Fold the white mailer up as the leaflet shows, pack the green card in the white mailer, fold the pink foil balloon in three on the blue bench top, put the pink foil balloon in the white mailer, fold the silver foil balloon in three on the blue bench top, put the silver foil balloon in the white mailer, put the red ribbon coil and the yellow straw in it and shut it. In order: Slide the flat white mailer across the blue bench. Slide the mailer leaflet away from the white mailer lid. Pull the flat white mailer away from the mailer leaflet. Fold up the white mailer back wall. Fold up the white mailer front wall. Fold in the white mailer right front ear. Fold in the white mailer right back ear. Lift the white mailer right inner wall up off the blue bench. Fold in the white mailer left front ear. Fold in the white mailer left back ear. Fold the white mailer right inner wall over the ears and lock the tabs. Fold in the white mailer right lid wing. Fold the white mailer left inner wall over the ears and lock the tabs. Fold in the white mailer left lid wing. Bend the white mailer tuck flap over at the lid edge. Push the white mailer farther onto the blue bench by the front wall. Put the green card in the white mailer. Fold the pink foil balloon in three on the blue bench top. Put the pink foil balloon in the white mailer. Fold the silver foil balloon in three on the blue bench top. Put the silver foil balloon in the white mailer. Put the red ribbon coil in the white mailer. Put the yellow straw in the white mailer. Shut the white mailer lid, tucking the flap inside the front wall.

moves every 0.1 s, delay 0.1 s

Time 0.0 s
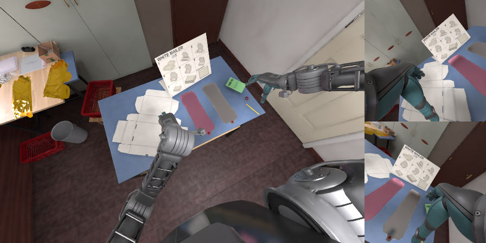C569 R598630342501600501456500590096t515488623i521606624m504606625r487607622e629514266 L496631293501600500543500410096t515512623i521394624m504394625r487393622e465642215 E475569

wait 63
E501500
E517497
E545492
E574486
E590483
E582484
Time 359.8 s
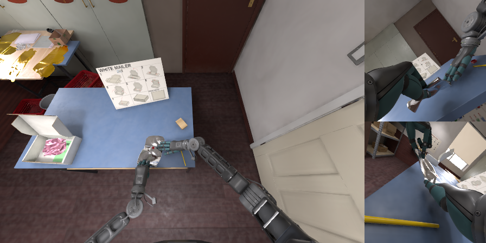C564 R492713298481598502402480509029t556604575i527642598m504654600r482644598e580644234 L457686274500580560500560420000t515462626i517447626m506457574r490460566e397624168 E500564

Ri501504493r500501499 L500488519482500500500t501490496i502509497m500500498r500499498e489505526
Ri501503494m500492509 L500491519481500500500t501490496i502511496m500500497r500500497e487506535
Ri500502497 L501493519480500500500m500500497e489508540
Ri500501498m500491510 L501494519480500500500t500486496i501509497m500500497r500500497e493508542
L500495520480500500500i501509497m500500497r500500497
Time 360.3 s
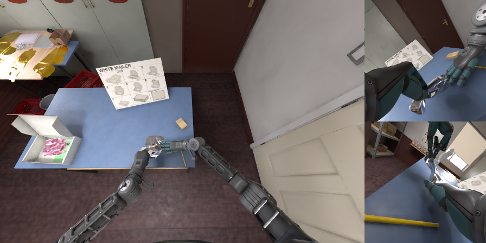C564 R492713298481598502402480509030t556604575i527644596m504654600r482645597e581644234 L457681283500595530500530405000t516463626i517450625m506456571r490460563e392626182 E500564

Ri500501499 L500496520480500500500m500500497
Rm499491510 L501499521480500500500m500500497r500499497
Rm499490510 L501501523481500500500m500500497
Ri500502498 L501503524481500500500m500500497r500499498
L500505524481500500500m500499498r500499499
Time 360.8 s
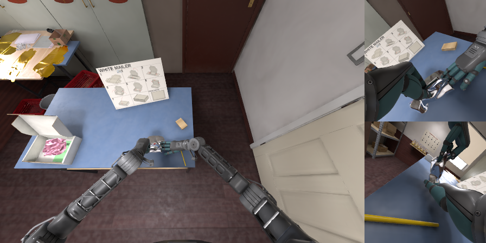C564 R492713298480598502402480509030t556604575i527644597m504654601r482645597e581644234 L457680293500600495500495400000t515463626i517449625m506456567r490459559e394632204 E500564

Rm499490510 L501506525481500500500r500499499
L501505522483500500500
L501503512
L500501503497499500500
hold
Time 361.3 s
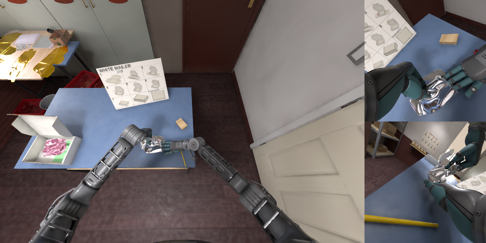C564 R492713298480598502402480508030t556604575i527644596m505654602r482645597e581644233 L457682304500594466500466406000t515463626i517449625m506455565r490458557e403636223 E500564

hold
hold
Rm499490510
R501504498
R500501499
R498498499
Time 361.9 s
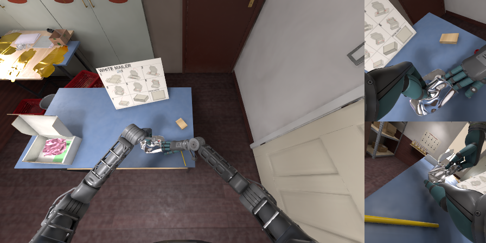C564 R492713298480598502402480509030t556604575i527644596m504653602r482645597e581644234 L457682303500594466500466406000t515463626i517449625m506455565r490458557e403636224 E500564

R497496499
R499494499
R508492499m500495505
R517490499500501499500m501498502 L500499497
R523491499500502499500m501504496 L501496490498500500500
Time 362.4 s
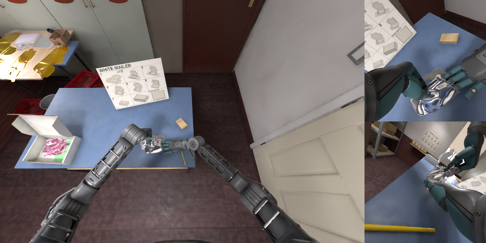C564 R492709298482598502402482509026t556604575i527644596m503645610r482645597e582644234 L457682303500594466500466406000t515463626i517449625m506455565r490458557e403636224 E500564

R525494498m501507493 L500494482496499500500
R525495497500502500500m500507493 L499492479495499500500
R525491496500502499500m500505495 L500493478496499500500
R522481492499501497500e520497489 L501496477496500500500
R518469487499500495500 L500497475496500500500
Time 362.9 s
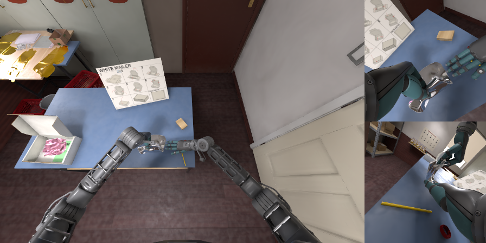C564 R505705297483599502402483512030t556604575i527644596m504653603r482645597e593642229 L457678294501592460501460408000t515463626i517449625m506455565r490458557e401635220 E500564

R514462483499500493500 L499498474497500500500
R512464485499500493500 L500499474498500500500
R507480491 L500499475498500500500
L500498478498500500500
R499500499 L499499487498500500500
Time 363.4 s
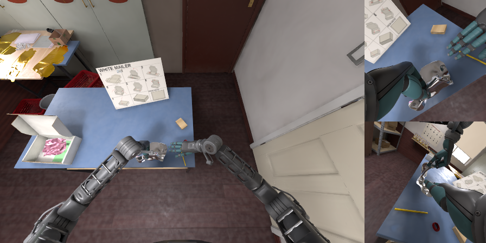C564 R513689290493600501401493512030t556604575i527644596m504654602r482645597e603639226 L458677281501590456501456410000t515463626i517449625m506455565r490458557e397634212 E500564

hold
hold
L501500500
hold
hold
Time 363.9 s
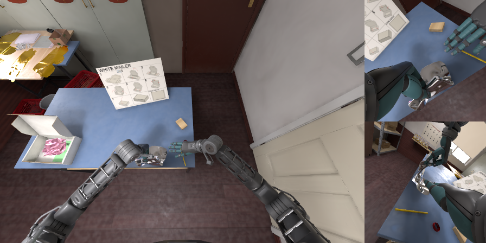C564 R513689290493600501401493512030t556604575i527644596m504654602r482645597e603639226 L457677277501589454501454411000t515462626i517449625m506455565r490458557e396633210 E500564

hold
R500497501 L500497500e498496501
R500492500e499492500 L500492500e498490501
R500484500e500484500 L500484501e499483501
R500478500e500479501 L500478501e500479500
R500473500e501477501 L500473500e500478501
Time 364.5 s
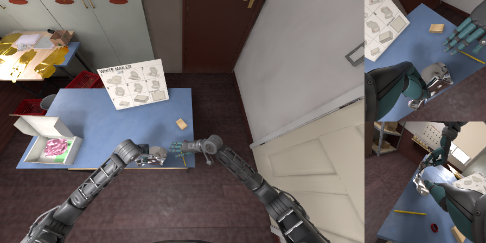C564 R513689290493600501401493512030t556604575i527644596m504654602r482645597e603639226 L457677277501589454501454411000t515462626i517449625m506455565r490458557e396633211 E500564

R500474500e501478501 L500474500e500478501
R500478500e500479501 L500478500e500479500
R500481500e499480500 L500481500e500479499
R500480500e499479500 L500480500e500479500
R500479500e500479500 L500479500e500479500
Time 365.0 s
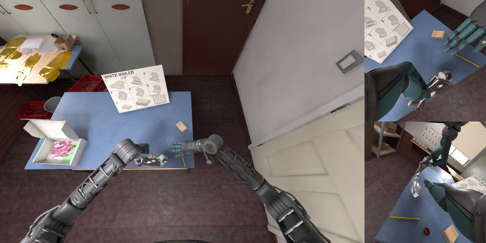C564 R513687290493600501401493512030t556604575i527644596m504654602r482645597e603639226 L457675277501589455501455411000t515462626i517449625m506455565r490458557e396633211 E500564

R500479501e500479501 L500479500e500479500
R500479500e500479500 L500480500e500479500
R500482500e499479500 L500482500e500479499
R500488500e499482499 L500488500e500482498
hold
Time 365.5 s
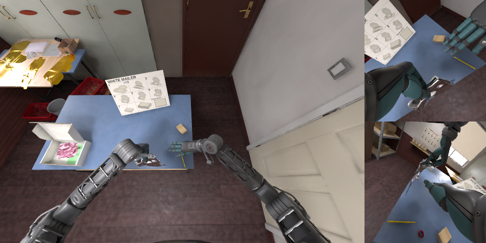C564 R513688290493600501401493512030t556604575i527644596m504654602r482645597e603639226 L457676277501589454501454411000t515462626i517449625m506455565r490458557e396633211 E500564

R500500499
hold
hold
hold
hold
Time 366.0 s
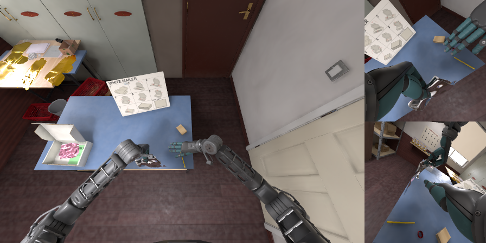C564 R513689290493600501401493512030t556604575i527644596m504654602r482645597e603639226 L458677277501589454501454411000t515462626i517449625m506455565r490458557e396633211 E500564

hold
hold
hold
hold
hold
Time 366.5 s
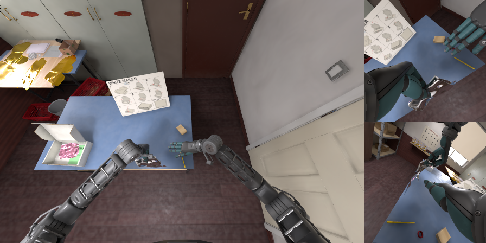C564 R513689290493600501401493512030t556604575i527644596m504654602r482645597e603639226 L458677277501589454501454411000t515462626i517449625m506455565r490458557e396633211 E500564

hold
L498496493
L496493485
L496495480
L498498480
L499499487
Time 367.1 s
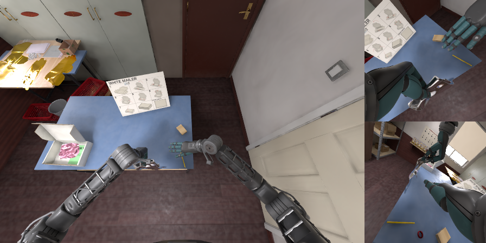C564 R513689290493600501401492512030t556604575i527644596m504654602r482645597e603639226 L456675271501589455501455411000t515462626i517449625m506455565r490458557e393631207 E500564

hold
L500500500
hold
hold
hold
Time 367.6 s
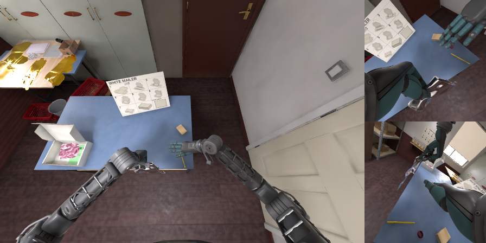C564 R513689290493600501401493512030t556604575i527644596m504654602r482645597e603639226 L456675269501589454501454411000t515462626i517449625m506455565r490458557e392630204 E500564

hold
R500501500
R500505500e499505500 L500505500e500505500
R500513500e500513500 L500513500e500513500
R500520500e500520500 L500521500e500520500
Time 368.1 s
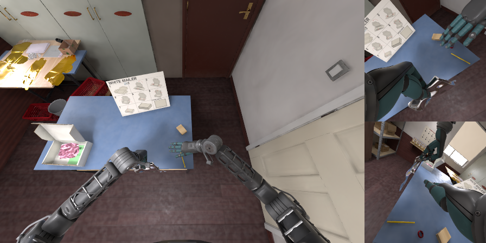C564 R513689290493600501401493512030t556604575i527644596m504654602r482645597e603639226 L456675269501589454501454411000t515462626i517449625m506455565r490458557e392629204 E500564

R500525500e499522500 L500526500e500522499
R500526500e499522500 L500526500e500522499
R500524499e500522500 L500523500e500521499
R500521500e500521500 L500520500e500521500
R500519501e500521500 L500519500e500521500
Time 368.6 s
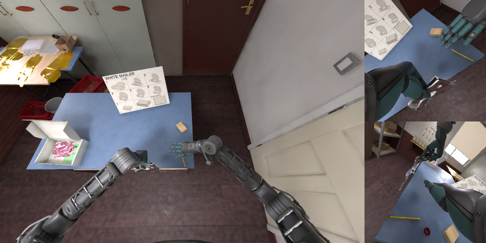C564 R513691290493600501401493512030t556604575i527644596m504654602r482645597e603638226 L456677269501589454501454411000t515462626i517449625m506455565r490458557e392629204 E500564

R500519501e500521500 L500519500e500521500
R500515500e501520501 L500515500e499520501
R500508499e501513501 L500508500e499513502
hold
hold
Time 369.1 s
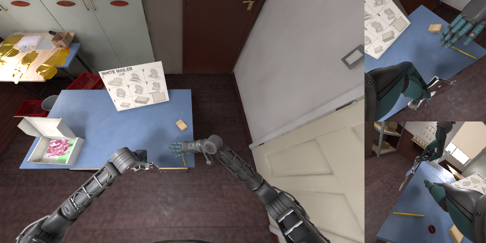C564 R513689290493600501401493512030t556604575i527644596m504654602r482645597e603639226 L456675269501589455501454411000t515462626i517449625m506455565r490458557e391630204 E500564

hold
R500501500
hold
hold
hold
L500501515
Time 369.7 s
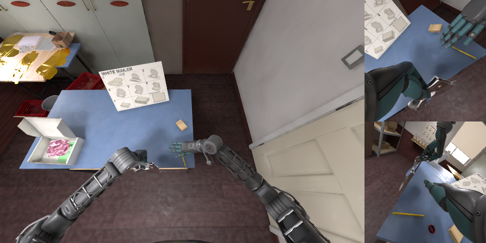C564 R513689290493600501401493512030t556604575i527644596m504654602r482645597e603639226 L456675269501589454501454411000t515462626i517449625m506455565r490458557e391630204 E500564

L500502531499500500500
L501502539498500500500
L500503538498500500500
L500503536498500500500
L499503536
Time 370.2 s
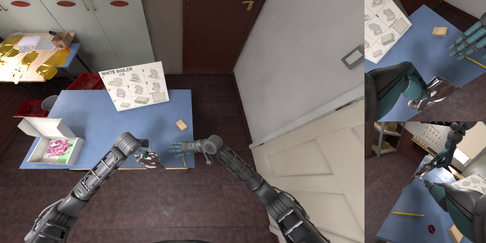C564 R513689290493600501401493512030t556604575i527644596m504654602r482645597e603639226 L456676285501588452501452412000t515462626i517449625m506455565r490458557e397634215 E500564

L500504537499500500500
L500505535
L500508533
L499511531500500500500
L499513530
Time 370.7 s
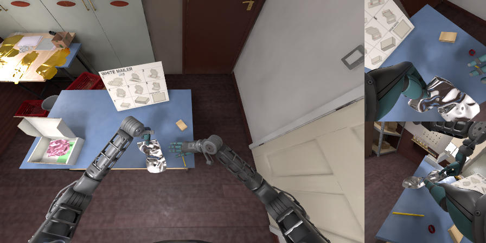C564 R513689290493600501401493512030t556604575i527644596m504654602r482645597e603639226 L456679304501587450501450413000t515462626i517449625m506455565r490458557e405635230 E500564

L500513529
L500515527
L500516524
L499517521
L500518519
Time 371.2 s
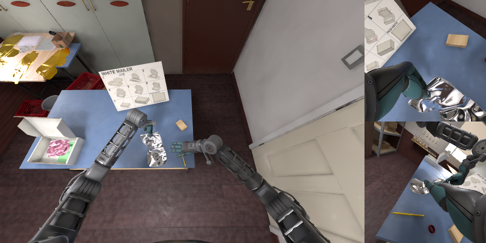C564 R513689290493600501401493512030t556604575i527644596m504654602r482645597e603639226 L456687318501587450501450413000t515462626i517449625m506455565r490458557e412634240 E500564

L500519518
L500517517
L500510511
hold
hold
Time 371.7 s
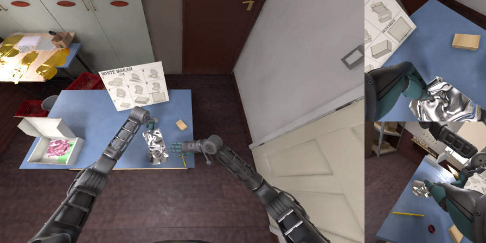C564 R513689290493600501401493512030t556604575i527644596m504654602r482645597e603639226 L455695326501587450501450413000t515462626i517449625m506455565r490458557e418633246 E500564

hold
L500500500
R498502501
R488514504500495502500
R477528508500491504500
R471534511500489505500
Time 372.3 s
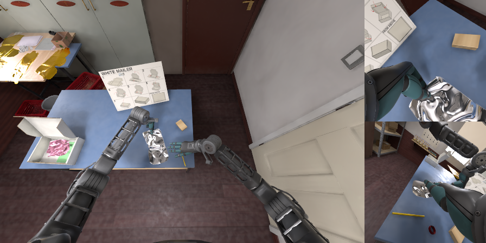C565 R511692291492600500401492509030t556604575i527644596m504654602r482645597e601640227 L455695326501587450501450413000t515462626i517449625m506455565r490458557e418633246 E500564

R471535509500489505500
R478534507501491505500
R485534505501494503500
R493533503500497502500
R498530501500499501500
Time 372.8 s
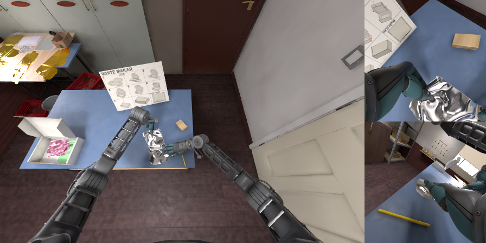C564 R498710295484599499402484492030t556604575i527644596m504654602r482645597e585642236 L455695326501587450501450413000t515462626i517449625m506455565r490458557e418633246 E500564

R502523499
R503515499
R502507500m500499501
Rm500497503r500499501
R501503499m500496504r500498502
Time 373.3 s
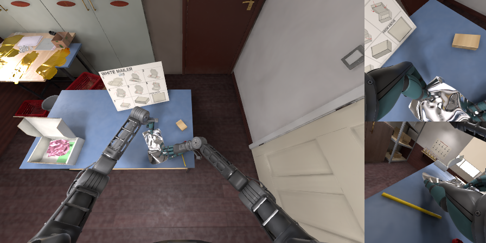C564 R498720295481598499402481491032t556604575i527645595m505656598r483646596e580643236 L455695326501587450501450413000t515462626i517449625m506455565r490458557e418633246 E500564

Rm500496505 L501499498501499500500
Ri500500499m499495506 L503493487507498500500
Ri500500499r500498503 L506486475513497501500
Ri500500499m499494507r499497503 L507485469516496501500
Ri500500498 L508486471517496501500
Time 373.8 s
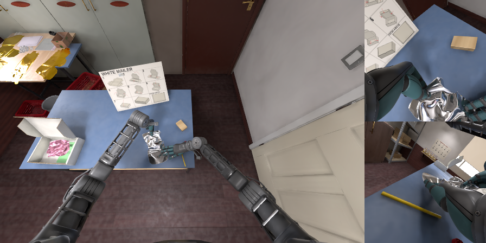C564 R498720295481598499402481491031t556604575i527644596m505656599r482646596e580643236 L457692321501591459504459409000t515462626i517449625m506455565r490458557e413635238 E500564

Ri500500497m500494507 L507490474516496501500
Ri500501496 L506494476516496502500
Ri500502496m500494507 L505495477516496502500
Ri500500501m500493508 L506496477517497502500
Ri500498504r500498503 L505497478517497502500
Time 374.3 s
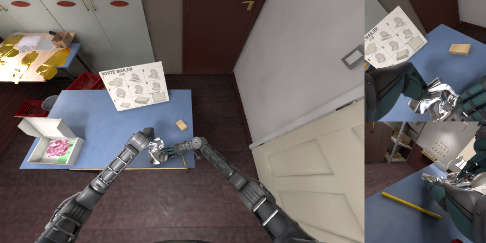C564 R498720295481598499402481491031t556604575i527645593m504655600r482645597e580643236 L460687309501599489512489401000t515462626i517449625m506455565r490458557e405638218 E500564

Ri500498504m499492508 L505499479517497502500e494499469
L505502479517497503500
Rm499492509 L505505480517497503500
Ri500500499r501498502 L506506480516497503500
Ri500501499m500492509 L505506481517497503500
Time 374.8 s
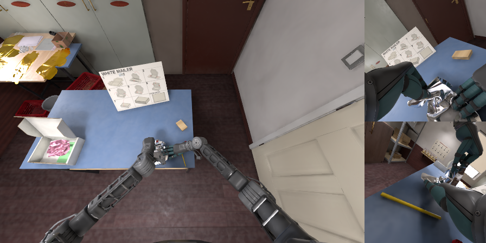C564 R498720295480598499402480491030t556604575i527644597m504654601r482645598e580643236 L463687299496598521518521404000t515462626i517449625m506455565r490458557e403638200 E500564

Ri500500499 L504507481517497503500
Ri500499501 L504506482516498503500
L503504488510499502500
hold
Rr500499501
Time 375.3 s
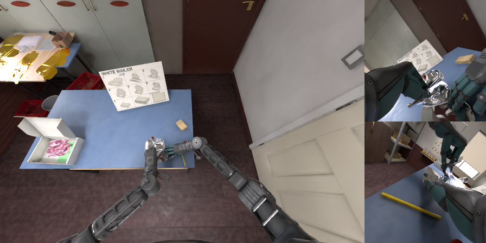C564 R498720295480598499402480492030t556604575i527643597m504654601r482644598e580643236 L465689290490589545520546414000t515462626i517449625m506455565r490458557e407639188 E500564

Rm499491509 L500500501500500501500
hold
hold
Rm499491509
L501500499
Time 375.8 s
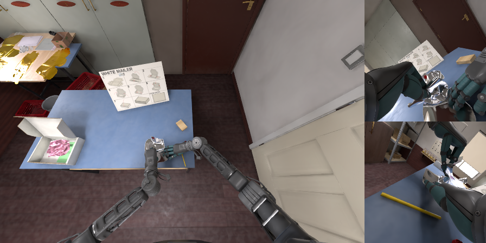C564 R498720295480598499402480491030t556604575i527643597m504654601r483644598e580643236 L465689291489588546520547414000t515462626i517449625m506455565r490458557e407639188 E500564

Rm499490509
Rm499490510
hold
Rm500490511r500500501
hold
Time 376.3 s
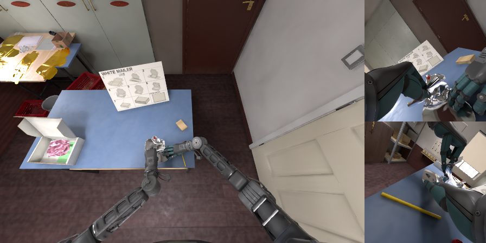C564 R498720295480598499402480491030t556604575i527643597m504654601r482644598e580643236 L465689291489588546520547414000t515462626i517449625m506455565r490458557e407639188 E500564

Rr499500500 L500500500
Rr500500499
Rr500500499
Rr500499500
hold
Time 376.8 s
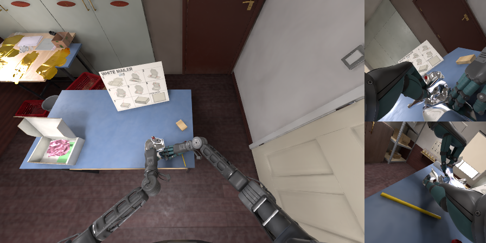C564 R498720295480598499402480491029t556604575i527643597m504653602r483644599e580643236 L465689291489588546520547414000t515462626i517449625m506455565r490458557e407639188 E500564

Rr500500499
Rm499490509r500500498
Rr500500498
Rr500500497
Rr499501495
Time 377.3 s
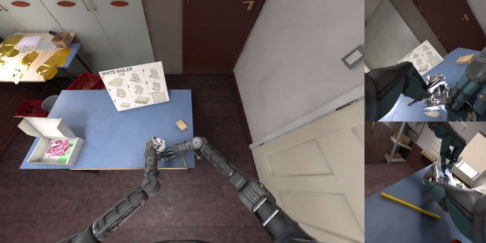C564 R497720295479598499403479491029t556604575i527643597m505653602r483643600e580643236 L465689291489588546520547414000t515462626i517449625m506455565r490458557e407639188 E500564

Rm499490510r499504491
Rr499504494
Rr500503498 L500502498502500500500
Rr501498505 L500509494508501501500
L500516489514502503500
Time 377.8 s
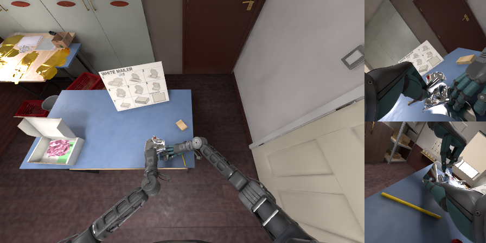C564 R498720295480598499402480492029t556604575i527643597m504653602r482648592e580643236 L465689291489588547520548415000t515462626i517449625m506455565r490458557e407639187 E500564

L501519486517503504500
Rm500490511 L502519487517504503500
L501519487516504502500
L501520488515504502500
L501521488513504502500
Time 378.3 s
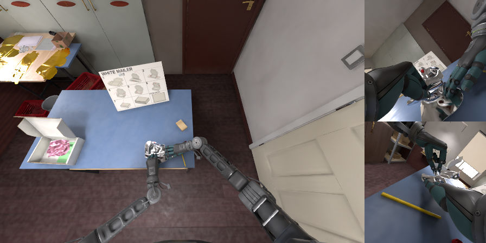C564 R498720295480598499402480491030t556604575i527643597m504654601r483645597e580643236 L465698285488570570512571431000t515462626i517449625m506455565r490458557e409639186 E500564

Rm500489511 L501520490510504502500
Rm500491510 L501516494506502501500
L500512498
Rm500491509 L500507500
Rm500489510
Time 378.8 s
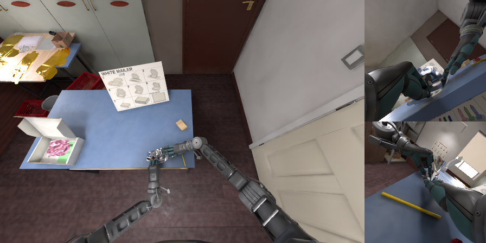C564 R498720295480598499402480492030t556604575i527643597m504654602r483645597e580643236 L466706281490558581507582443000t514461625i517448626m506455565r490458557e413642189 E500564

hold
Rm500490509
Rm500489510
hold
Rm500488511
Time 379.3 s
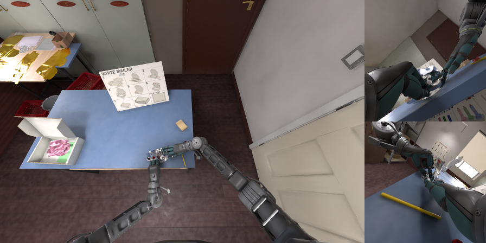C564 R498720295480598499402480492030t556604575i527643597m504654601r483645597e580643236 L466707281490558581507582443000t513459625i517446626m506455565r490458557e413642190 E500564

Rm500488512 L500502500499500500500
hold
hold
hold
hold
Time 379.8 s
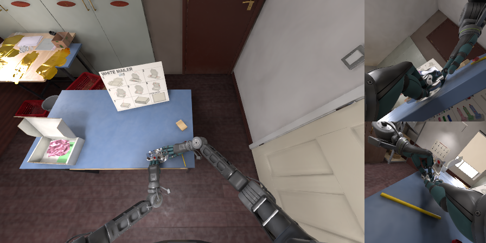C564 R497720295480598499402480492029t556604575i527643597m504653602r483645597e580643236 L466707281490558581507581442000t513459625i517446626m506455565r490458557e413642190 E500564

hold
hold
hold
hold
hold
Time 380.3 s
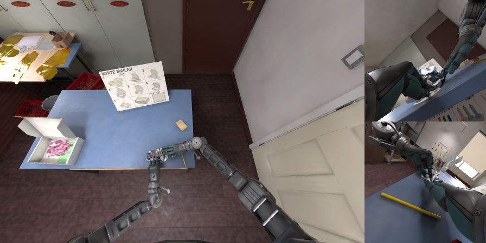C564 R497720295480598499402480492029t556604575i527643597m504653602r483645597e580643236 L466707281490558581507581442000t513459625i517446626m506455565r490458557e413642189 E500564

hold
hold
Rm501488512
hold
hold
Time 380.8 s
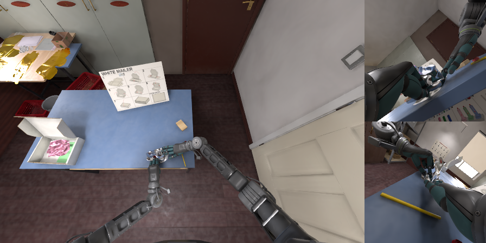C564 R497720295480598499402480492029t556604575i527643597m504653602r483645597e580643236 L466707281490558581507581442000t513459625i517446626m506455565r490458557e413642189 E500564

hold
hold
hold
Rm500489512
hold
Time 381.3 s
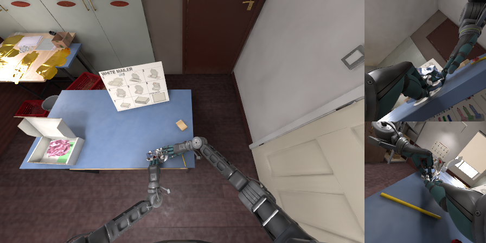C564 R498720295480598499402480492029t556604575i527643597m505653602r483645597e580643236 L466707281490558581507581442000t513459625i517446626m506455565r490458557e413642189 E500564

hold
Rm500486514 L499502500
Rm499485514
Rm499489510
Rm499485514
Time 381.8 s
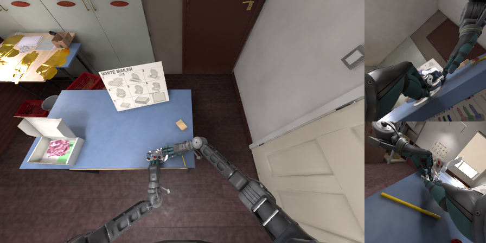C564 R498720296479598499403479492029t556604575i527643597m505653603r483645597e580643236 L466707281490558581507581442000t513459625i517446626m506455565r490458557e413642189 E500564

Rm499490509
Rm500490509
Rm500489510
Rm500490510
hold
